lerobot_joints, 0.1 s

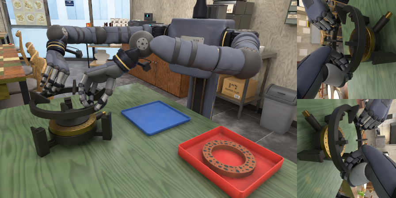R joints 89 41 -82 67 107 -51 -77, 727 -215 940, 56 -5 -83, 9 100 0, 9, tips 16 36 123, 21 58 124, 4 62 125, -12 56 122, -27 58 109. L joints 85 18 -76 71 70 -52 -35, 714 0 944, 56 13 -82, -22 98 1, 9, tips 16 -36 123, 21 -58 124, 5 -62 125, -12 -56 122, -28 -58 109. Torso joints 584. Camera 1037 434 1194, -74 -55 -40, -61 80 2
{"right_j1.pos": 88.8, "right_j2.pos": 41.1, "right_j3.pos": -82.3, "right_j4.pos": 67.5, "right_j5.pos": 107.2, "right_j6.pos": -51.2, "right_j7.pos": -76.9, "right_grip.pos": 10, "right_thumb_x.pos": 15.7, "right_thumb_y.pos": 35.8, "right_thumb_z.pos": 123.2, "right_index_x.pos": 20.6, "right_index_y.pos": 58.2, "right_index_z.pos": 124.2, "right_middle_x.pos": 4.1, "right_middle_y.pos": 62.0, "right_middle_z.pos": 124.9, "right_ring_x.pos": -12.2, "right_ring_y.pos": 56.5, "right_ring_z.pos": 121.7, "right_little_x.pos": -27.3, "right_little_y.pos": 58.3, "right_little_z.pos": 109.4, "left_j1.pos": 85.4, "left_j2.pos": 17.9, "left_j3.pos": -76.3, "left_j4.pos": 71.3, "left_j5.pos": 70.4, "left_j6.pos": -52.5, "left_j7.pos": -34.6, "left_grip.pos": 10, "left_thumb_x.pos": 15.7, "left_thumb_y.pos": -36.1, "left_thumb_z.pos": 123.3, "left_index_x.pos": 20.5, "left_index_y.pos": -58.4, "left_index_z.pos": 124.4, "left_middle_x.pos": 4.5, "left_middle_y.pos": -62.3, "left_middle_z.pos": 125.3, "left_ring_x.pos": -12.3, "left_ring_y.pos": -55.7, "left_ring_z.pos": 121.7, "left_little_x.pos": -27.9, "left_little_y.pos": -58.5, "left_little_z.pos": 109.5, "t1.pos": 583.6}

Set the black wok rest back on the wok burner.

{"right_j1.pos": 88.7, "right_j2.pos": 40.6, "right_j3.pos": -82.5, "right_j4.pos": 67.6, "right_j5.pos": 106.7, "right_j6.pos": -50.2, "right_j7.pos": -76.4, "right_grip.pos": 0, "right_thumb_x.pos": 17.9, "right_thumb_y.pos": 61.6, "right_thumb_z.pos": 111.8, "right_index_x.pos": 20.1, "right_index_y.pos": 46.1, "right_index_z.pos": 119.6, "right_middle_x.pos": 4.4, "right_middle_y.pos": 52.1, "right_middle_z.pos": 120.8, "right_ring_x.pos": -12.2, "right_ring_y.pos": 56.4, "right_ring_z.pos": 121.8, "right_little_x.pos": -27.3, "right_little_y.pos": 58.3, "right_little_z.pos": 109.4, "left_j1.pos": 84.9, "left_j2.pos": 18.3, "left_j3.pos": -76.1, "left_j4.pos": 71.2, "left_j5.pos": 70.4, "left_j6.pos": -51.7, "left_j7.pos": -35.1, "left_grip.pos": 0, "left_thumb_x.pos": 18.6, "left_thumb_y.pos": -62.0, "left_thumb_z.pos": 111.9, "left_index_x.pos": 20.0, "left_index_y.pos": -46.5, "left_index_z.pos": 119.8, "left_middle_x.pos": 4.7, "left_middle_y.pos": -51.6, "left_middle_z.pos": 120.9, "left_ring_x.pos": -12.3, "left_ring_y.pos": -55.6, "left_ring_z.pos": 121.8, "left_little_x.pos": -27.8, "left_little_y.pos": -58.4, "left_little_z.pos": 109.5, "t1.pos": 584.5}
